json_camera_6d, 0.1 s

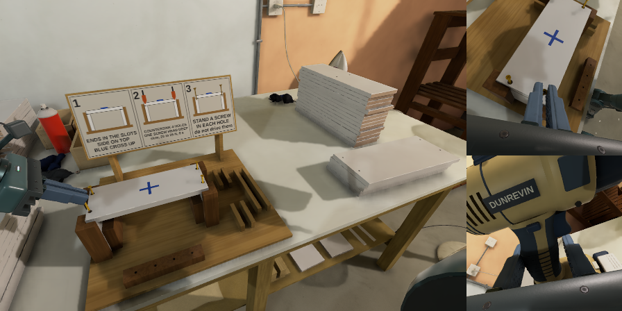R 657 -192 427, 47 -40 78, 65 76 0, 50. L -305 81 453, 55 37 75, 60 45 -66, 7. Base. Head -22 36. Camera 513, 0 -81 -58
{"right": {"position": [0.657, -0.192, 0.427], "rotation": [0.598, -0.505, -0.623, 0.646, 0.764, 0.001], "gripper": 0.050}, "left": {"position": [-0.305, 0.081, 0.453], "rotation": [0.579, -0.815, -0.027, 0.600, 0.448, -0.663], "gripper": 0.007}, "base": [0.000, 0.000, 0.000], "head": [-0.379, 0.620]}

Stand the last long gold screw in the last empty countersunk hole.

{"right": {"position": [0.655, -0.195, 0.424], "rotation": [0.587, -0.513, -0.626, 0.655, 0.756, -0.006], "gripper": 0.040}, "left": {"position": [-0.306, 0.085, 0.455], "rotation": [0.577, -0.816, -0.027, 0.601, 0.447, -0.662], "gripper": 0.000}, "base": [0.000, 0.000, 0.000], "head": [-0.379, 0.621]}
